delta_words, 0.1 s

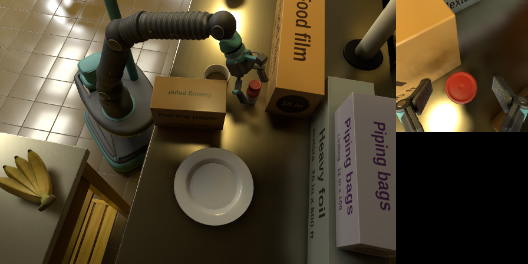R 189 773 513, 50 75 -44, -67 0 -75, 96. Camera 1760, 1 90 43, 100 -1 0

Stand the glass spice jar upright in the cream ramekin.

R right 0 close 40
